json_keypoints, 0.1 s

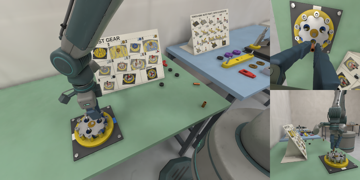R 509 308 98, 2 -1 -100, 91 -42 2, 13. Camera 175 368 499, 57 -45 -69, -65 -76 -4
{"arm": {"points": [507.3, 308.9, 218.0, 494.7, 314.8, 97.7, 524.3, 301.1, 98.4]}}

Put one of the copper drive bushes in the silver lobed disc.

{"arm": {"points": [507.8, 309.3, 203.5, 496.8, 314.3, 83.3, 522.6, 302.4, 83.8]}}
